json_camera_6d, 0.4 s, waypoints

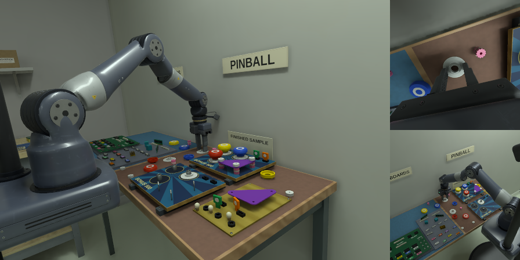R 33 84 1089, 9 97 20, 58 12 -81, 37. Base. Camera 312, -9 -97 -21
{"arm": {"position": [0.033, 0.084, 1.089], "rotation": [0.811, -0.190, 0.553, 0.577, 0.115, -0.808], "gripper": 0.037}, "base": [0.000, 0.000, 0.000]}

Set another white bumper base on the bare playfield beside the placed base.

{"arm": {"position": [0.033, 0.086, 1.090], "rotation": [0.811, -0.192, 0.552, 0.578, 0.117, -0.808], "gripper": 0.000}, "base": [0.000, 0.000, 0.000]}
